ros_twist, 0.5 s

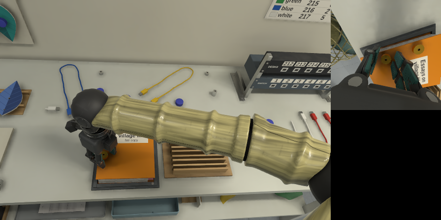R 477 209 877, 0 1 -100, 99 12 0, 40. Camera 306 -67 1522, 53 29 -80, 60 -79 11

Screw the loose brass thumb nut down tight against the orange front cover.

twist: {linear: {x: 0.001, y: -0.002, z: 0.004}, angular: {x: 0.00, y: 0.00, z: 0.03}}
gripper: {position: 0.034}
